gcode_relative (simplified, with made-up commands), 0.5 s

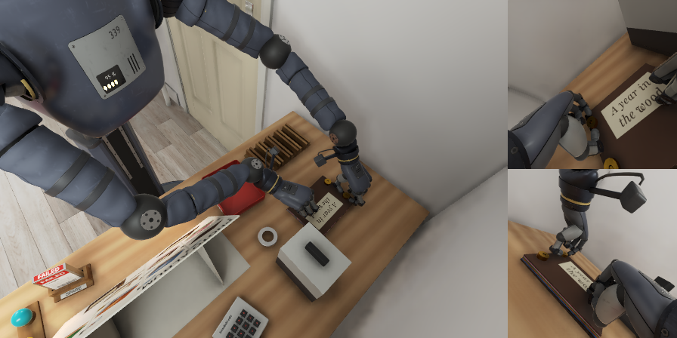R 571 122 21, 52 5 -85, 85 6 52, 0, tips 21 44 80, 17 51 125, 6 44 75, -10 40 66, -22 39 60. L 652 225 14, 0 0 -100, -92 39 0, 16, tips 18 -25 107, 17 -69 108, 6 -43 71, -10 -41 61, -22 -40 55. Base. Camera 575 -278 743, -25 51 -82, 87 49 3

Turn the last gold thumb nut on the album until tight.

T2 G91 G1 X-1.3 Y-0.4 Z0.1 A0.0 B-0.3 C44.8 S16.0
T2 M100 (middle) 0.0 0.3 1.0
T2 M100 (ring) 0.0 -0.1 2.4
T2 M100 (little) -0.2 -0.4 3.3
